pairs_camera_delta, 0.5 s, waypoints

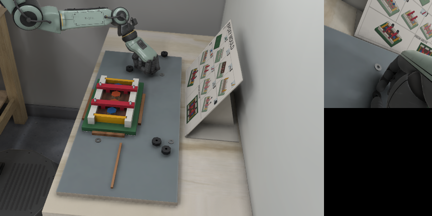R -70 -151 1553, -6 77 64, 86 36 -35, 4, tips 22 38 129, 24 71 131, 8 52 86, -14 49 76. Base. Camera 892, 7 -77 -64

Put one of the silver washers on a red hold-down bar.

position x=+1 y=-14 z=-12 grip=-3 thumb thumb_x=+0 thumb_y=+2 thumb_z=+0 index index_x=+0 index_y=-2 index_z=-1 middle middle_x=+0 middle_y=+0 middle_z=+0 ring ring_x=+0 ring_y=+0 ring_z=+0 | base forward=+0 left=+0 turn_left=+0.0
